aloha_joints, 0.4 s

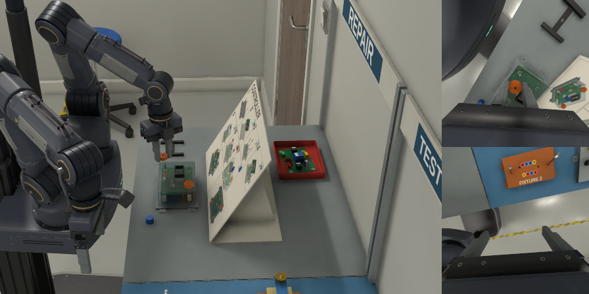R joints 30 -8 -13 96 -17 78 -41, 251 -497 1066, 0 0 -100, 0 -100 0, 110. L joints -92 45 -71 116 28 59 134, 318 22 955, 0 -1 -100, 80 60 0, 26. Torso joints 481. Base. Camera 596 -1493 2002, -6 83 -55, 100 7 0
[-1.607, 0.784, -1.236, 2.026, 0.496, 1.029, 2.336, 0.23, 0.522, -0.136, -0.224, 1.678, -0.290, 1.360, -0.720, 1.00, 0.481, 0.000, 0.000, 0.000]

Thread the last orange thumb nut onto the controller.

[-1.590, 0.822, -1.271, 2.067, 0.543, 1.004, 2.434, 0.14, 0.522, -0.136, -0.224, 1.678, -0.291, 1.360, -0.720, 1.00, 0.481, 0.000, 0.000, 0.000]
